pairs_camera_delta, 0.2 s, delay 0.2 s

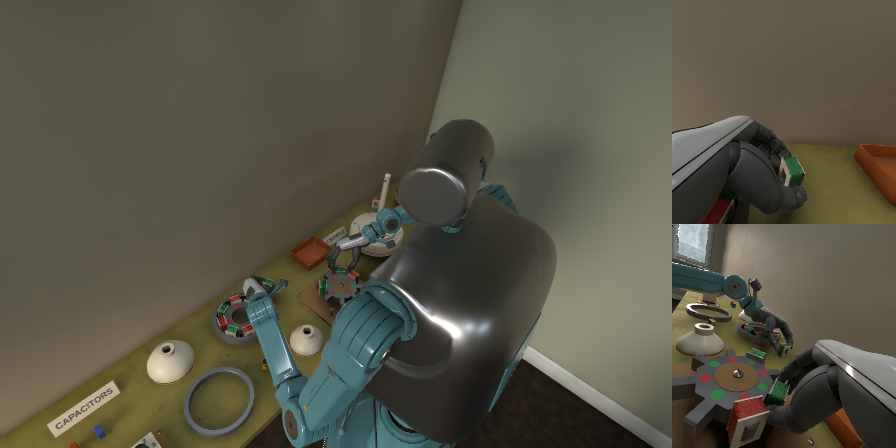R 14 149 1221, -29 93 24, -95 -24 -22, 27, tips 16 25 124, 22 67 125, 4 67 125. L -211 191 1190, 32 7 95, 88 37 -32, 40, tips 15 -19 124, 21 -74 126, 4 -74 126. Base. Camera 1733, 8 -75 -65

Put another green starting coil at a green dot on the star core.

R: position x=+0 y=+0 z=+0 rotation rx=-0.1 ry=-0.1 rz=+0.0 grip=-15 thumb thumb_x=+2 thumb_y=+6 thumb_z=-1 index index_x=-1 index_y=-4 index_z=-1 middle middle_x=+0 middle_y=-2 middle_z=-1 | L: position x=+0 y=+0 z=+1 rotation rx=+0.0 ry=+0.0 rz=-0.1 grip=-1 thumb thumb_x=+0 thumb_y=+0 thumb_z=+0 index index_x=+0 index_y=+0 index_z=+0 middle middle_x=+0 middle_y=+0 middle_z=+0
